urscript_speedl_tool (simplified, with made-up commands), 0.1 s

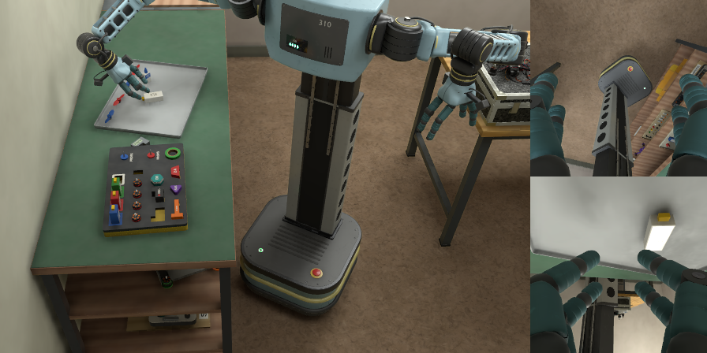R -373 1097 1536, 56 81 17, -28 0 96, 35, tips 18 -25 131, 19 26 131, -19 25 131, -19 -26 131. L 479 872 1103, 0 100 0, -90 0 -44, 112, tips 19 66 131, 19 -66 131, -19 -66 131, -19 66 131. Base. Camera 2046, 2 70 72, 100 -3 0

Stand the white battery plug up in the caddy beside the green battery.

right: speedl(in_tool([0.041, 0.089, 0.082, -0.01, -0.26, -0.02]), a=5)
right: rq_move(175)
right: set_thumb([0.000, 0.000, 0.000])
right: set_index([0.000, 0.000, 0.000])
right: set_middle([0.000, 0.000, 0.000])
right: set_ring([0.000, 0.000, 0.000])
left: speedl(in_tool([0.000, 0.000, 0.000, 0.00, 0.00, 0.00]), a=5)
left: rq_move(0)
left: set_thumb([0.000, 0.000, 0.000])
left: set_index([0.000, 0.000, 0.000])
left: set_middle([0.000, 0.000, 0.000])
left: set_ring([0.000, 0.000, 0.000])
set_base([0.000, 0.000, 0.00])
